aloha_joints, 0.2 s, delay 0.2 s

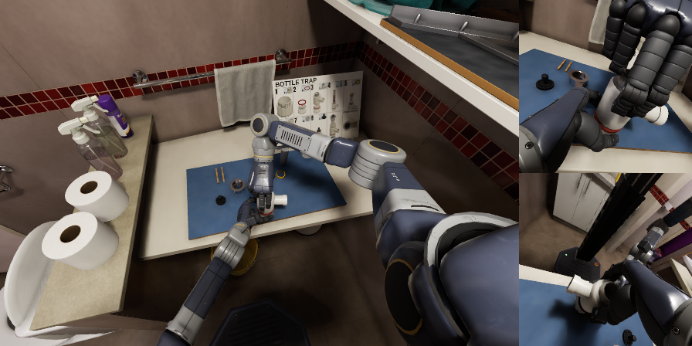R joints 23 68 -86 57 100 -103 -123, 450 -129 925, -1 -2 -100, -93 36 1, 51, tips 16 12 124, 24 78 125, 6 79 125, -10 43 56, -22 42 51. L joints 80 -4 -117 76 -22 -14 89, 452 -127 839, 21 -81 -55, -97 -25 0, 52, tips 16 -13 124, 24 -78 125, 6 -80 125, -10 -43 56, -22 -42 51. Torso joints 666. Base. Head -14 52. Camera 106 -19 1520, 60 -15 -79, -24 -97 0
[1.390, -0.067, -2.042, 1.320, -0.386, -0.244, 1.551, 0.54, 0.016, -0.013, 0.124, 0.024, -0.078, 0.125, 0.006, -0.080, 0.125, -0.010, -0.043, 0.056, -0.022, -0.042, 0.051, 0.398, 1.184, -1.505, 0.987, 1.738, -1.797, -2.140, 0.54, 0.016, 0.012, 0.124, 0.024, 0.078, 0.125, 0.006, 0.079, 0.125, -0.010, 0.043, 0.056, -0.022, 0.042, 0.051, 0.666, 0.000, 0.000, 0.000, -0.246, 0.908]

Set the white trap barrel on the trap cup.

[1.390, -0.067, -2.044, 1.320, -0.384, -0.246, 1.550, 0.39, 0.018, -0.049, 0.115, 0.022, -0.058, 0.121, 0.006, -0.061, 0.121, -0.010, -0.043, 0.056, -0.021, -0.042, 0.051, 0.577, 1.114, -1.465, 1.131, 1.751, -1.612, -1.757, 0.38, 0.019, 0.049, 0.115, 0.022, 0.058, 0.121, 0.006, 0.060, 0.120, -0.010, 0.042, 0.056, -0.022, 0.042, 0.051, 0.665, 0.000, 0.000, 0.000, -0.243, 0.908]
